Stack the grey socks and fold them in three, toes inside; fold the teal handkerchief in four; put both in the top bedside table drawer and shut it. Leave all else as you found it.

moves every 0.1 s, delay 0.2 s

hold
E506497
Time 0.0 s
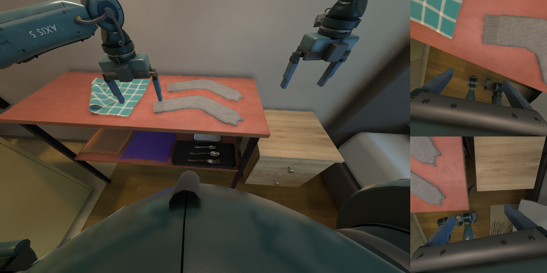C551 R573555342500600500600500510110e606492276 L446565338500600500599500510110e394521285 E494550

E518490
E526485
E523487
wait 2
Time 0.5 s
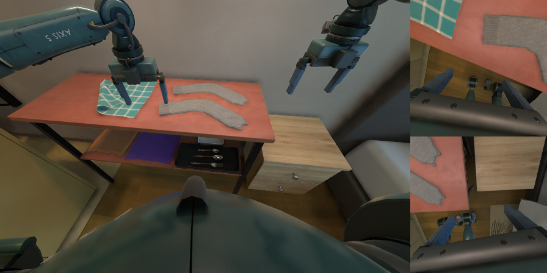C549 R577556339500600500600500506110e608493271 L451566340500600500600500507110e396522289 E496549

hold
hold
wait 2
R503505497501500500500
R508511493502500499489
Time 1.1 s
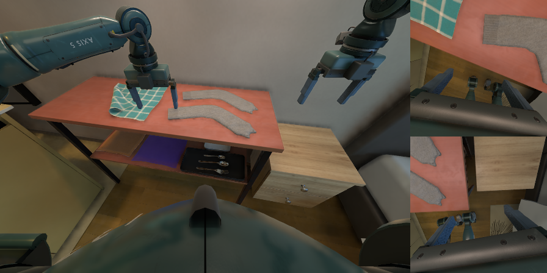C547 R584557333500600500600500500110e611494263 L458566342500600500600500500110e401523295 E500547

R516521486503501499500
R522530480504501499481
R526536476505501499500
R528538475505501498491
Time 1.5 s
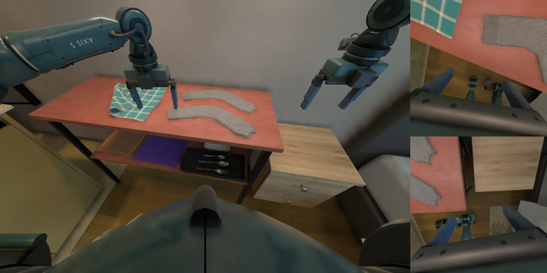C547 R588561330501600502600499499100e615496260 L458566342500600500600500500110e401523295 E500547

R528540476505501498500
R526542478505502498496
R523545482506502498500
R519545488506501497500e516567474
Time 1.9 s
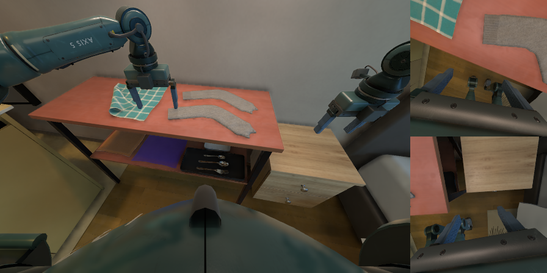C547 R599577320503599510600497498082e626509247 L458566342500600500600500500110e401523295 E500547

R514541493506501497500e509583477
R510536496505501498500e500579481
R509533497505501498495e495555483
R511538496505501498500
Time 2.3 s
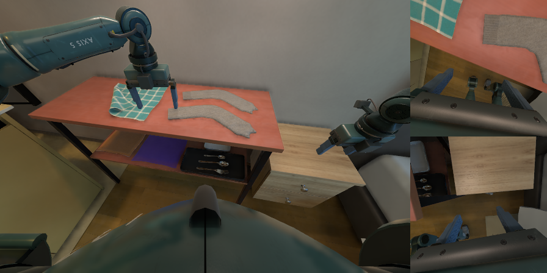C547 R606594315506598518600495496078e633538235 L458566342500600500600500500110e401523295 E500547

R513546495506502497500
R514551495508502497500
R514553495508502497496
R515552495508502497500
